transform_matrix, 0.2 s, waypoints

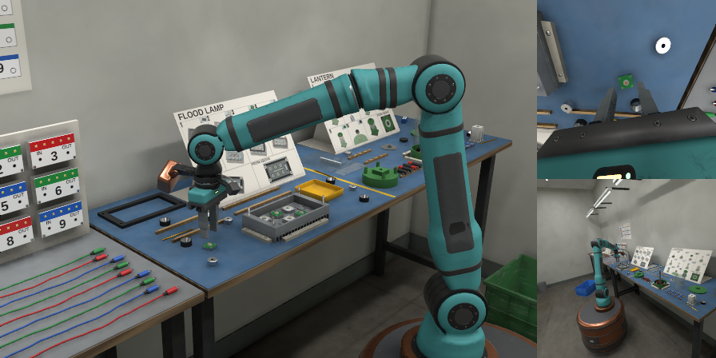R 534 438 52, 0 0 -100, -27 96 0, 36. Base. Camera -509 1401 730, 62 -70 -36, -75 -66 1
matrix: -0.964 -0.267 -0.002 0.534 -0.267 0.964 -0.001 0.438 0.002 -0.001 -1.000 0.052; gripper: 0.036
base: 0.000 0.000 0.000

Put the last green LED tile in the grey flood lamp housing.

matrix: -0.964 -0.267 -0.001 0.535 -0.267 0.964 -0.001 0.438 0.001 -0.001 -1.000 0.047; gripper: 0.040
